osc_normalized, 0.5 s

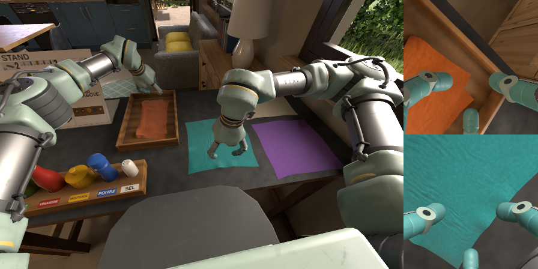R 381 -137 68, 12 -1 -99, -99 1 -12, 60, tips 0 -38 147, 33 19 147, -33 19 147. L 764 102 91, 49 -16 -86, 82 -25 52, 44, tips 0 30 146, 26 -15 147, -26 -15 147. Base. Head -10 48. Camera 104 -14 471, 65 -12 -75, -17 -98 0

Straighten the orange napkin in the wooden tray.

[0.000, 0.000, 0.000, 0.000, 0.000, 0.000, 0.16, 0.000, 0.000, 0.000, 0.000, 0.000, 0.000, 0.000, 0.000, 0.000, 0.067, -0.151, -0.197, -0.018, -0.056, -0.252, 0.39, 0.000, 0.000, 0.000, 0.000, 0.000, 0.000, 0.000, 0.000, 0.000, 0.000, 0.000, 0.000, 0.000, 0.000]
